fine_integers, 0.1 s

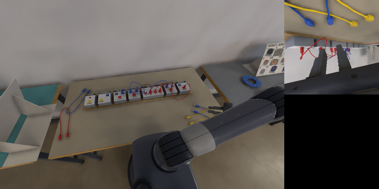R 273 -398 102, 54 67 -51, -82 54 -17, 23. Base. Head -10 54. Camera 12 138 770, 58 -10 -81, -18 -98 0
27270,-39816,10156,-11067,18249,4066,2284,0,0,0,-1761,9430

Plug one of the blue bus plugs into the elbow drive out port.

26679,-40853,7252,-9610,18722,5041,2284,12,-19,-1,-1743,9434
